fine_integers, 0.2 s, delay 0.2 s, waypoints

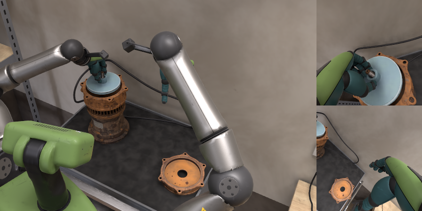R 462 0 495, 0 0 -100, 90 44 0, 96, tips 15 -12 123, 21 106 124, 4 106 125, -13 107 122, -28 104 102. L 503 407 286, 8 -8 -99, -86 -51 -3, 19, tips 16 -33 123, 21 -70 126, 4 -63 123, -12 -62 122, -27 -64 109. Camera -129 -533 1124, 53 53 -66, 71 -71 1
46182,-30,49518,-16636,-26644,-4,9600,1493,-1201,12307,2112,10563,12425,394,10631,12533,-1255,10666,12163,-2816,10434,10224,50269,40735,28616,27000,-15402,1719,1897,1647,-3267,12344,2097,-6996,12596,380,-6332,12292,-1229,-6221,12156,-2724,-6423,10907

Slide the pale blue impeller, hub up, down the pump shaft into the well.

46179,-25,49520,-16637,-26645,-3,9600,1492,-1200,12307,2112,10562,12425,393,10631,12533,-1256,10666,12164,-2816,10434,10224,50221,40710,25649,27068,-15385,1632,459,1982,-5261,11576,1988,-4988,12000,388,-6273,12266,-1232,-6304,12161,-2702,-6512,10910
